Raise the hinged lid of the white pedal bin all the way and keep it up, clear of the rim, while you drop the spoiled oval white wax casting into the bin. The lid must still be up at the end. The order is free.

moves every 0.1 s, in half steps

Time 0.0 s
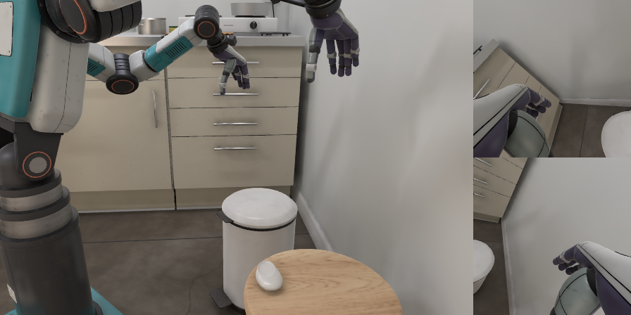C521 R549525441500600500565500576093t515490622i521603619m504605623r487605619l472601598e500451351 L502549529500600500434500424093t515510622i521397619m504395623r487394619l472399598e414539529

Lt504500500i500497499m500501500r500501500l500501500
Lt522486499i502489496m500514501r499501500l500511505
Lt524481500i502491496m500520501r499513503l497510505
Lt521467501i503492496m499516502r497520504l494511505
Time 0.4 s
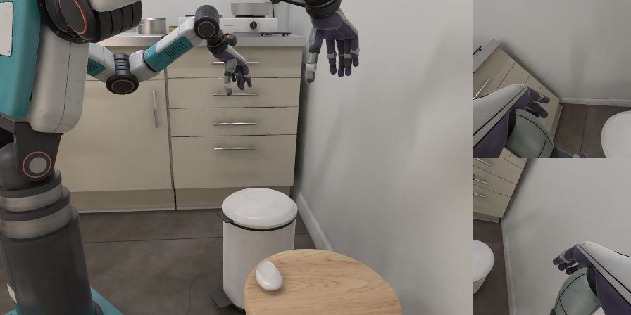C521 R548525441500600500565500576093t515490622i521603619m504605623r487605619l472601598e500451351 L502549529500600500434500424081t536495622i523388615m504410624r486402621l470408603e414539529

L500498500t514459496i502492495m499520498r497521503l497518504
Lt509456490i502490494m500520497r499521501l498518504
Lt506463486i501488492m501519496r501520499l502517502
Lt505476487i501488491m502518494r503520498l504516500
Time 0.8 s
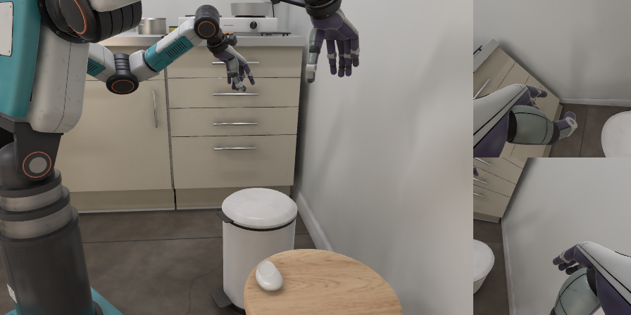C521 R549525441500600500565500576093t515490622i521603619m504605623r487605619l472601598e500451351 L502549530500600500434500424027t549446612i525375608m504433621r485429623l468429607e414539529

Lt503485489i501490492m501518492r503519496l506515499
R499498498 Lt501489489i501491491m501517491r503519494l506515497
Lt498490488i501492492m500516490r502518493l506515496
Li501494493m500515489r502517491l505515495
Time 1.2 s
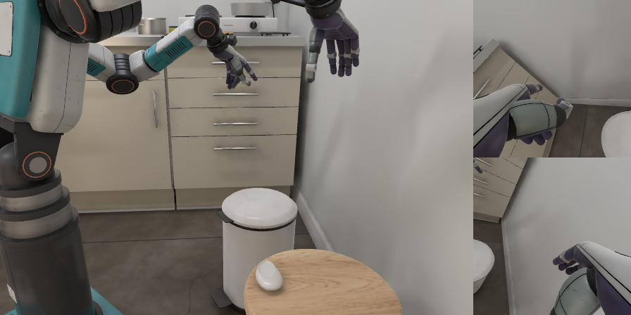C521 R549525440500600500565500576093t515490622i521603619m504605623r487605619l472601598e500451351 L502549529500600500434500424007t550431598i526363597m505455610r488453616l475448604e414539529

Li501495494m500513487r502516490l504514494
Lt500498497i500497496m500512486r502515488l506513493
R494508494500504500500t500504500i500497501m500496500r500496500l500498501 L491514493500504500500t501499498m500511486r502512489l507511492e485502509
R487524482500508500500t500507500i500494502m500493500r500493500l500495503 L478536483500510500500t499500500m500508487r501508491l507508493e464506517
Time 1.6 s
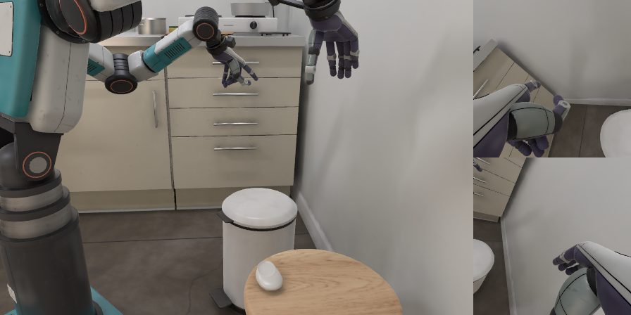C521 R548527439500600500567500574093t515492622i521602620m504603623r488603620l472600599e500451351 L501551529500600500433500426000t550428594i527360592m505471593r491471602l478464596e413539530

R480540470500512500500t500510500i500491503m500490500r500490500l500493504 L463560473500516500500m500504489r501505493l506504495e446524511
R475556459500518500500t500507501i500497501m500498500r500495500l500496502 L455576464500520500500m500501492r500503494l505503495e434542502
R472566454500522500500t501524500i500488502m500493500r500496500l500497501 L450586460500522500500m500500493r500502494l504503495e428548497
R471568452500522500500t500501500i500498501m500498500r500499500l500499500 L447586459500522500500m500499493r500501494e426550489
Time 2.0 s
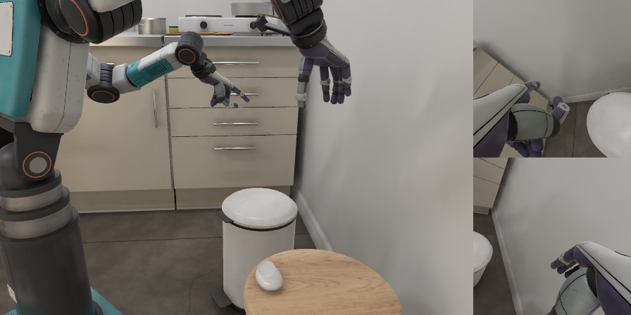C521 R542540431500600501577500564068t515510623i521591622m504595623r488595620l472594602e497451348 L491569521500600501422500437000t548429595i527360592m505473581r492475594l481468591e399546531

R476568452500522500500t500508500i500495501m500496500 L449586458498522501500m500499494r500501494l504502495e425550480
R485570451498522501500t500490499i500503500m500499500r500499500 L449588458498522501500m500498494r500501494e426540482
R490574452497522499500m500501500 L450588460500522500500r500501494l503501495
R491574454499522498500t500493499m500501500 L449588461500522500500r500501494l503501495
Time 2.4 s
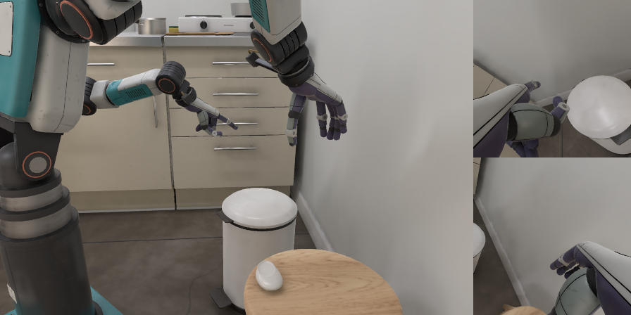C521 R539556420500600500586500550075t515503622i521593622m504594623r488594620l472594602e497460342 L480588512500600500413500451000t548429595i527360592m505471574r492476587l482469586e383555527

R490572452500520500500 L450588460499524498500r500500494l503501495
R486572453498520501500i500501500 L451590462499524498500r500500494l503502494
R479572454497520499500 L454590462500522500500r500500494l503502494
R475570454499518498500 L455592464500520500500r500499494l502501494e452508487
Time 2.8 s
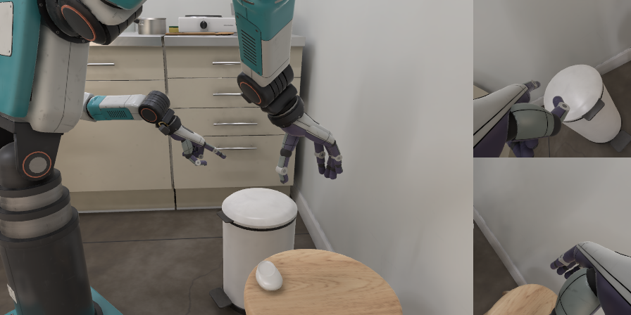C521 R536570411500600500592500538078t515501622i521594622m504594623r488594620l472594602e499469340 L470606504500600500406500465000t548428595i527360592m505471574r492476579l482471581e369560523

R469568456500518500500 L458594465500520500500r500499494l502501495
R463566457498520501500 L461594465500522500500r499499494l502500495
R458564457498520501500 L467598468500522500500r499498494l502500495
R454564458500518500500 L475602473498518501500r499498495l502500495
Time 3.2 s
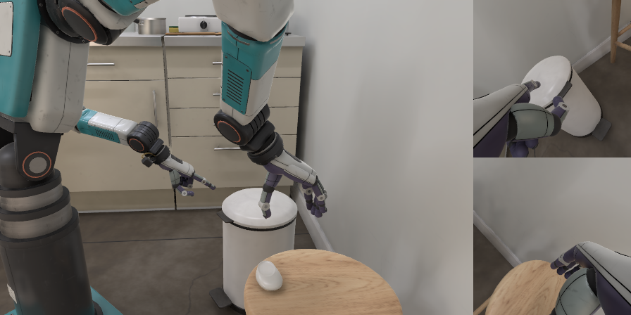C521 R528585402500600500597500525078t515501622i521594622m504594623r488594620l472594602e501477339 L462627497500600501402500481000t548428595i527360592m505471574r492475571l482472575e361562520

R454564462499516498500 L486604480497516499500l502500495
R458566469497514499500 L500604488499514498500l502500495e525518480
R469558476498512501500 L506592494500512500500l502500495
R482546483 L508570498502508499500l502499495
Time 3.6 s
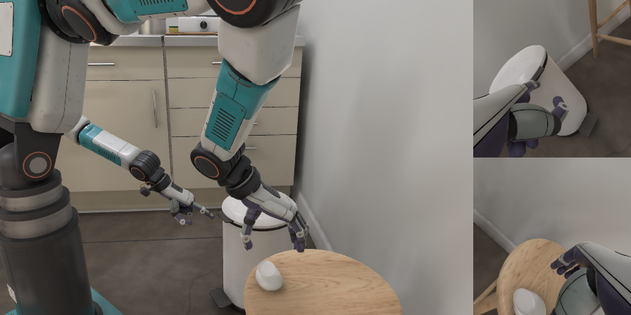C521 R519600395500600500599500513078t515501622i521594622m504594623r488594620l472594602e507486342 L461651494500600500400500493000t548428595i527360592m505471574r492474567l482472570e366566515

R491528489500504500500 L505542497500504500500l501499495
R497512495 L501516497500502500500l501499495
hold
L500498500
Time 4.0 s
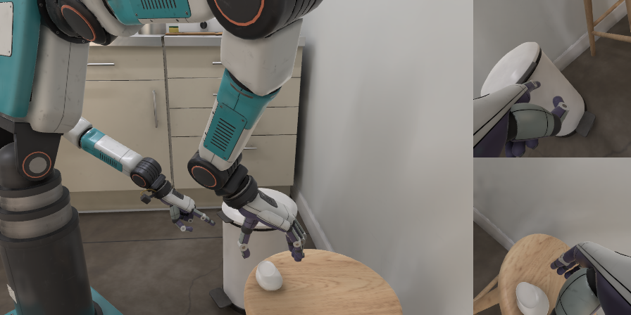C521 R518603394500600500599500512078t515501622i521594622m504594623r488594620l472594602e508489344 L461655494500600500400500495000t548428595i527360592m505471574r492474567l481471566e368567513

hold
hold
R500518500t500502500i500498500m500498500r500499500l500505498 L517504506t500502501
R502538499t500505500i500495501m500495500r500496500l500503499 L536510513500498500500
R502546499i500497501 L540506516t500502501
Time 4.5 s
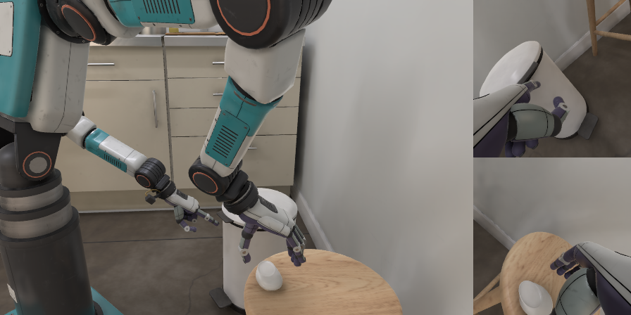C521 R519607394500600500599500512074t515503622i521592622m504592623r488593620l471598601e510493345 L466656495500600500400500494000t548430596i527360592m505471574r492474567l481471566e372568512

R500542500t500504500i500496501m500495500r500496500l500498501 L534496514
R498538497t500503500i500494500m500495500r500496500 L520482507
R499532498i500495500m500495500r500496500l500498501 L509466504
R501518502t500502500i500496500m500495500r500496500l501498501 L507448508500498496500
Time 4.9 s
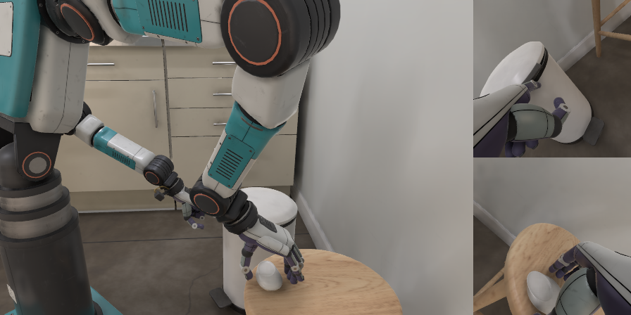C521 R518616393500600500599500512063t515507622i521585623m504586623r488588620l471596602e512500348 L470653496500600500400500494000t548431596i527361593m505471574r492474567l481471566e376567514

Rt500502500i500495500m500495500r500496500 L512434509500498493500i499498498
R499500503t500502500i500494500m500495500r500496500l500497501 L523424514500496493500i499497496e495478531
Rt500503500i500494500m500495500r500496500l500496502 L533418520500496493500i498497496e506476534
R500498500t500503500i500495500m500495500r500495500l500497501 L544414523500498493500i497498497
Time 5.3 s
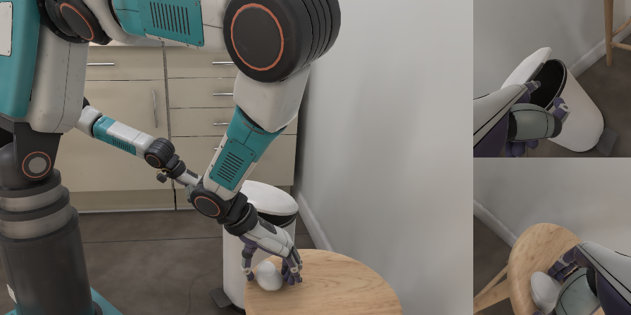C521 R519616394500600500599500512056t515510622i521580623m504581623r488583620l472593603e513501349 L474640499504600501400504492001t548431596i527359592m505471574r492474567l481471566e374563520

R501498497t500503500i500495500m500495500r500495500l500499500 L551410523500498493500i497498497
Rt500503500i500495500m500495500r500495500l500497501 L557410529500496493500i499498497
Rt499503500i500495500m500495500r500495500l500496501 L561414531499496491500i501499499
Rt499499500i500496500m500499500r500495500 L566420533501498490500i503501501
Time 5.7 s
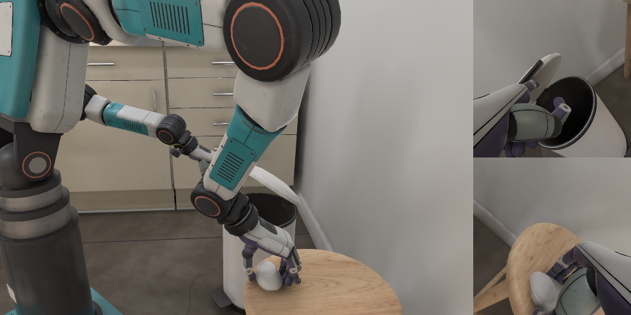C521 R519616394500600500599500512046t516513622i521573623m504575623r488577620l472589604e513501349 L487619505511599501401511490001t548431596i525358590m505471574r492474567l481471566e380558525

Ri500495500r500494500l500499500 L569426533502498492500i504501501
Rt500504500i500499500m500498500r500494500 L574434537502496492500i504500499e555470518
Rt501513499i500497500m500495499r500494500l500497501 L578442540501496490500i503499499
Rt502520497i500494499m500494499l500494502 L580454543499498491500i500498497
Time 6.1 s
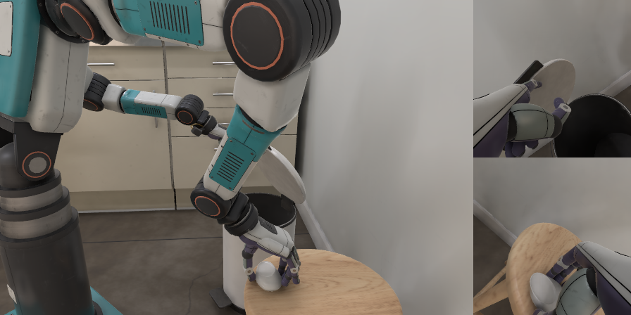C521 R519616394500600500599500512045t515513622i521571623m504574623r488570620l472587605e513501349 L504604513517599502402517488000t548431596i530361593m505471574r492474567l481471566e392552529

Rt501521496i499491498m500494498r500496499l500491503 L582464544499498491500i496497497
Rt501521496i499488498m500491498r500495499l501490502 L579474541502496492500i495497497
Rt500521496l501489501 L569484538502496492500i495498498
Rr500496499l500489501 L556490532i495499498
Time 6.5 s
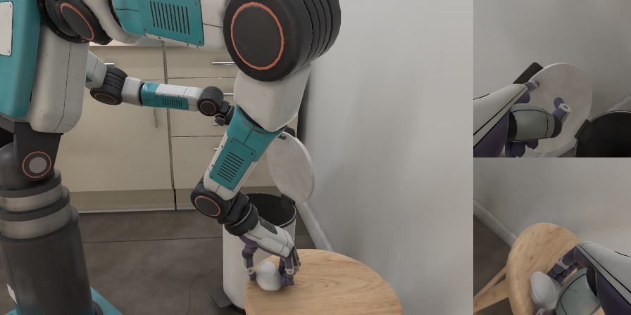C521 R519616394500600500599500512043t516514622i521570623m504574623r487569620l473575607e513501349 L521599522522597503404522486001t548431596i526358590m505471574r492474567l481471566e406547527

R499498498 L545494524501498495500i497498497
R499484498 L537498520i501499499
R500466500 L531498516i503500500
R500454500 L517498509501500497500
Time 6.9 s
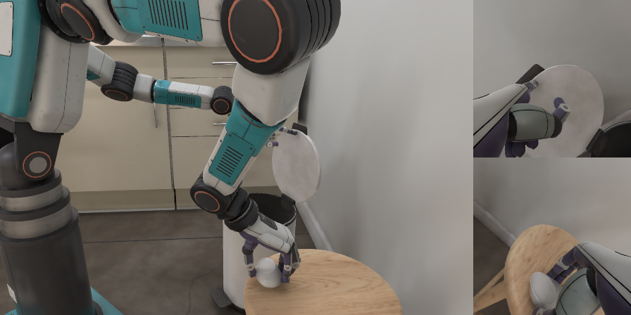C521 R519613394500600500599500512043t516514623i521570623m504573623r487568620l472567608e512498347 L530598527524597503404525486002t548431596i525357589m505471574r492474567l481471566e414544525

R498450501t499522495i500490498 Li504500501
R498456501 Li504499499
R500466500 Li503499498
R502480499 L500500500i500499499
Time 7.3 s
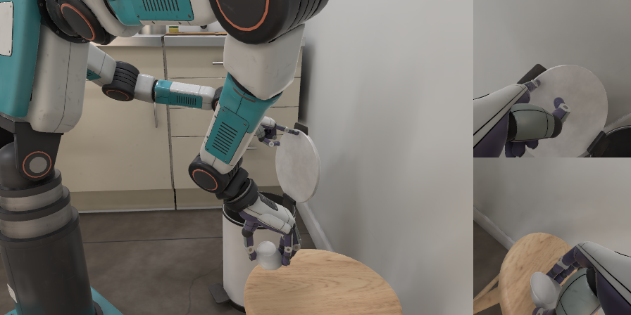C521 R519604394500600500599500512043t516514622i521570623m504573623r487569620l472567608e509490344 L531598527526597503404526486001t548431596i529358589m505471574r492474567l481471566e415544525

R500492500 Li497498498
Li495498497
Li495498497
R500500504t498521495 L496498500t496517513i494514516m500493520r498494523l501497513
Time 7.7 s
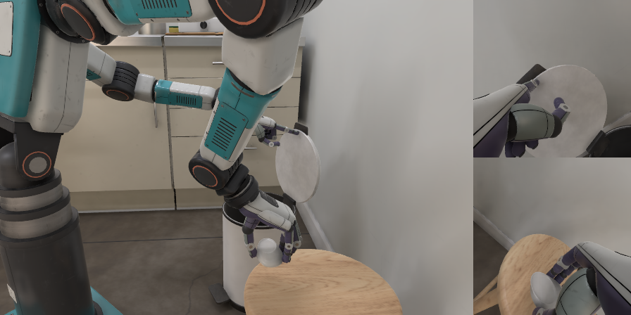C521 R519603394500600500599500512043t516514622i521570623m504573623r487569620l472567608e508489344 L531598527526597504404526486002t548431596i528357588m505471574r492474567l481471566e415544525

R499500529500494500500 L476498498500498500500t470561526i493555535m499454547r496453552l495475537
R496502556500490500500 L452500494t473561524i495559533m499443545r493435549l489439535e452512522
R496504582500486500500 L432500508t478552511i498530515m499447526r498439527l492440520
R496504603500482500500 L423500530t488529500i500501500m499465505r500467505l496454498
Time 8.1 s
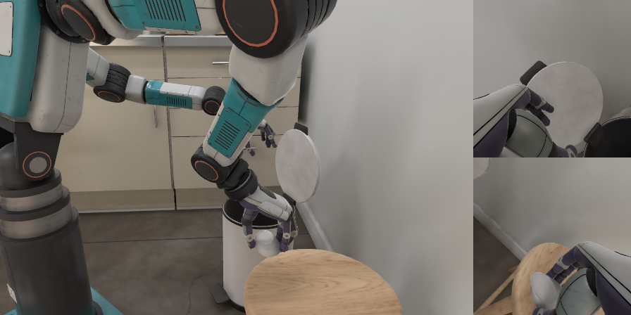C521 R518603403500600500598500517043t515514622i521570623m504574624r487569620l472567608e512495347 L524598527526597504405526485053t525485623i521408622m504426621r487425619l473432607e405546529

R496504610500482500500 L427500553t492519499i501487497m500477500r501481499l501482494
R495504608500482500500 L439500569i500490497r500490499l501490496
R498504609500480500500 L447498579l501494497
R498504609500480500500e529552564 L449500578i500498499r500497500
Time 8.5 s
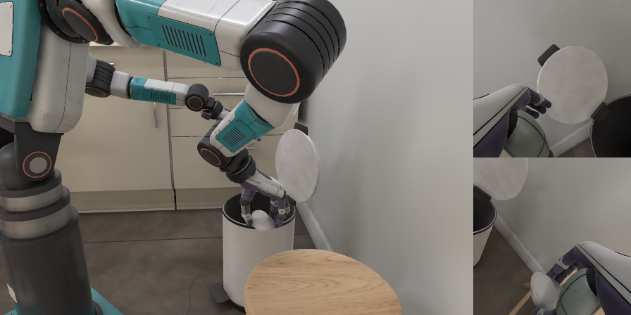C521 R518604429500600500594500533043t515514622i521570623m504574624r487569620l472567608e518509358 L508598542526597504405526485093t515509622i521397619m504396623r487398620l472400600e392543537

R496504610500482500500 L458500565m500499500r500497500
R497504611502482499500 L470498546
R496504610503480501500 L484498524
R495504608500480500500
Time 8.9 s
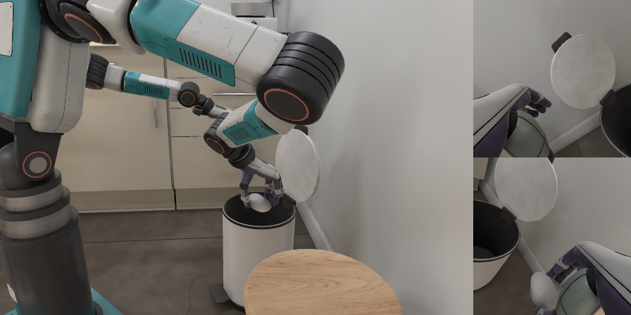C521 R517606454500600500589500546043t515514622i521570623m504574624r487569620l472567608e523519374 L501598553526597504405526485093t515510622i521397619m504395623r487395620l472399599e386538541

R495504608500482500500e515532584
R495504608500482500500e512526586
R498504609502480499500e507524585
R498508609503480501500e501522583
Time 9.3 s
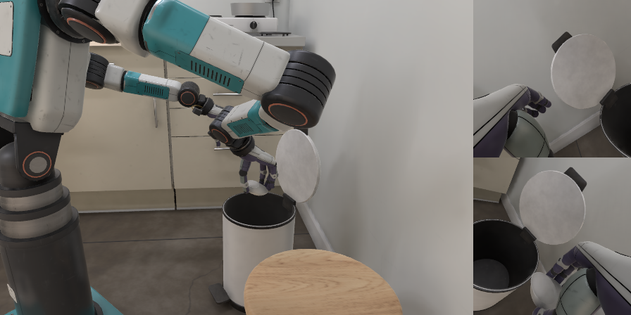C521 R517607478500600500581500559043t515514622i521570623m504574624r487569620l472567608e526526393 L501598553526597504405526485093t515510622i521397619m504395623r487395620l472399599e386538541

R498518606501482502500e497524584 L500500500
R500528600500482500500e489524583
R501546591502484499500e484528578
R502558578502486499500
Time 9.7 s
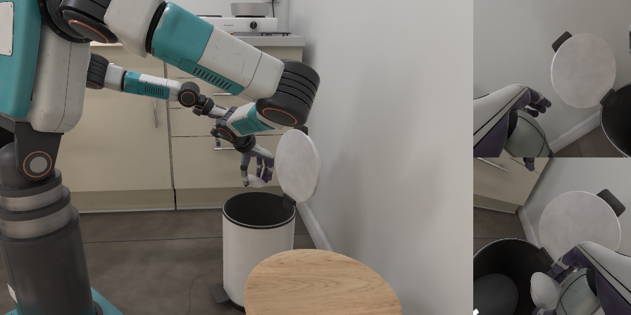C521 R517613501500600500572500569043t515514622i521570623m504574624r487569620l472567608e524531412 L501598553526597504405526485093t515510622i521397619m504395623r487395620l472399599e387538541

R503576556502488499500
R506586536502490499500t498521495r501497499 L499496498
R509594523502492499500e463542539
R510594517502494499500e460540538
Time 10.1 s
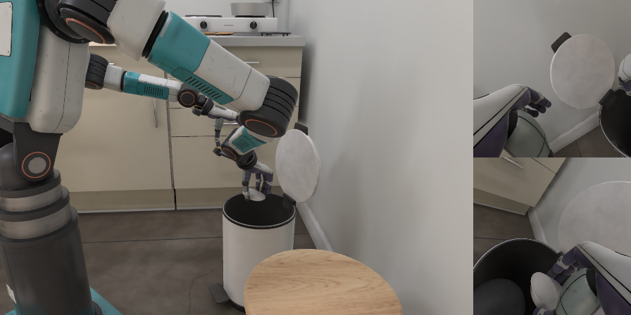C521 R517629510500600499567501574043t515514622i521570623m504574624r487569619l472567608e517540423 L501598552526597504405526485093t515510622i521397619m504395623r487395620l472399599e386538541

R507580512e461538533
R506562506500498500500
R504532502
R501510497m501491497r501498500
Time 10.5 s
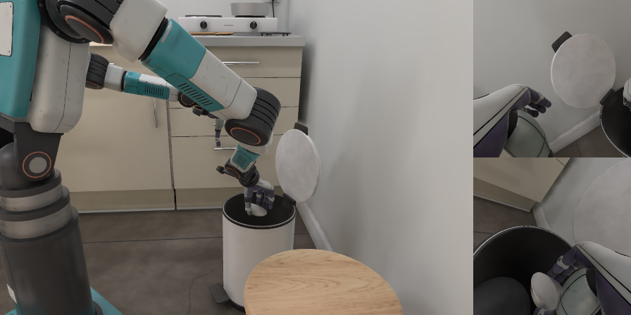C521 R519645513500600499564501576043t514514622i521570623m504574624r488569619l472567608e510547429 L501598553526597504405526485093t515510622i521397619m504395623r487395620l472399599e387538541

R500500496502500499500
hold
hold
R500498500t500516497i499493499m500493498
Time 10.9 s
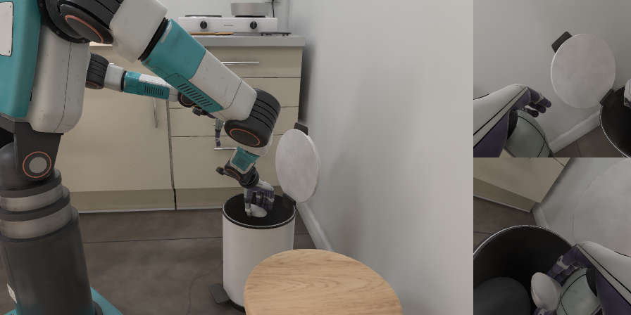C521 R519645513500600500564500577043t514514622i521570623m504574623r488570620l472567608e510547428 L501598553526597504405526485093t515510622i521397619m504395623r487395620l472399599e387538541

R500496500t500505500i500497500m500498500r500499500
R500494500t500499500i500501500m500501500r500501500
R500490500l500501500
R499476498i500501500m500501500r500501500l500502500
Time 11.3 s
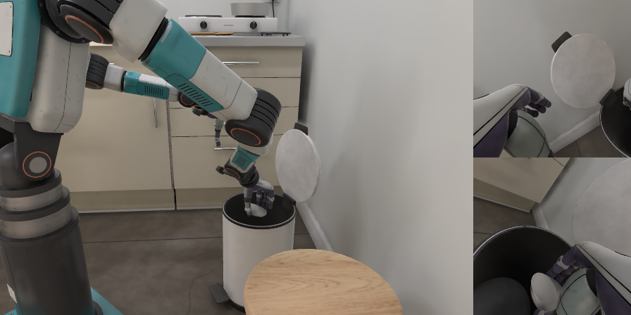C521 R519644513500600500564500576046t514512623i521572623m504576624r488571620l472567608e511546428 L501598553526597504405526485093t515510622i521397619m504395623r487395620l472399599e387538541

R496454498t500499500i500501500m500501500r500502500 L500498500
R492426495t500497500i500503500m500503500r500503500l500504500
R488406491t500494499i500508499m500507499r500508500l501507499e544450472
R477400481t501494499i500513499m500509499r500514500l501512498e543448467
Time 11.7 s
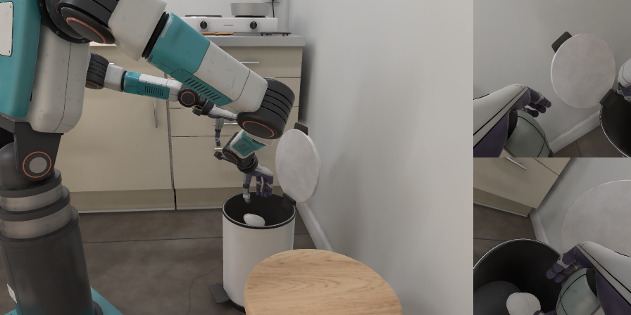C521 R518632512501600500565499576050t514511623i521574623m504578624r488573620l472571608e518539423 L501598553526597504405526485093t515510622i521397619m504395623r487395620l472399599e387538541

R463404469t501493500i500514500m500510500r500515500l501513498e535456461
R449414458t501492500i500511500m500510500r500514499l500514496e526466458
R443428452t500492500i500510499m500509500r500511499l499514495e520474463
R448446456t500496500
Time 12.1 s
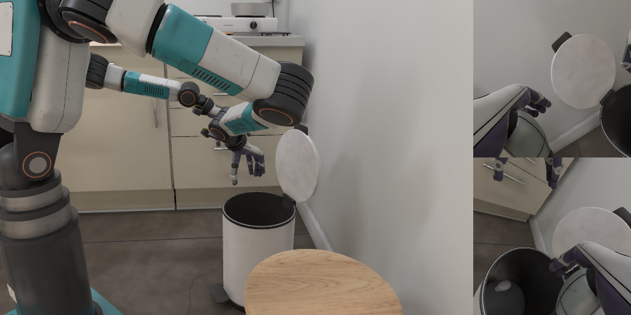C521 R508611503501600501565499576076t515500622i522591622m504592623r488593619l473589604e524531413 L501598553526597504405526485093t515510622i521397619m504395623r487395620l472399599e387538541

R460460468t500499500
R478480483t500501500
Rm500501500
R499500498
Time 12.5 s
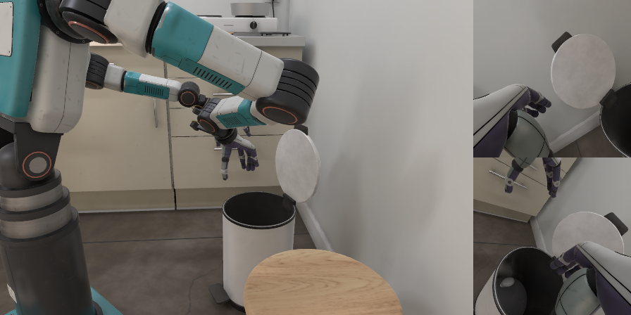C521 R502605499500600501565499576080t515500622i522595622m504595623r488596619l472595602e525530411 L501598553526597504405526485093t515510622i521397619m504395623r487395620l472399599e387538541

hold
hold
hold
hold
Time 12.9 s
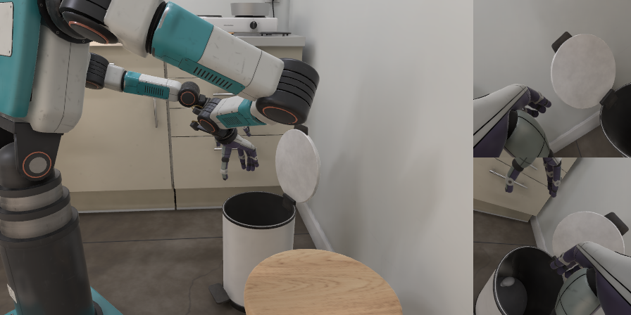C521 R502605499500600500565500576080t514500622i522595622m504595623r488596619l472595602e525530411 L501598553526597504405526485093t515510622i521397619m504395623r487395620l472399599e387538541

hold
hold
hold
hold
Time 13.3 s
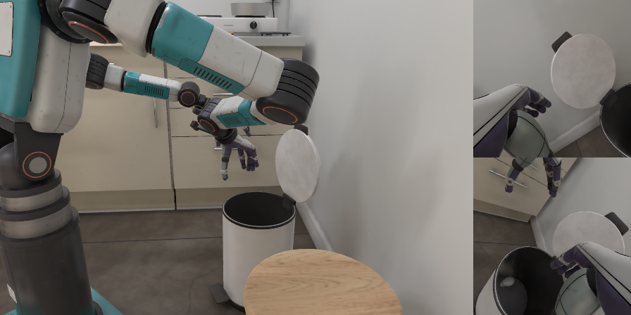C521 R502605499500600500565500576080t514500622i522595622m504595623r488596619l472595602e525530411 L501598553526597504405526485093t515510622i521397619m504395623r487395620l472399599e387538541

done
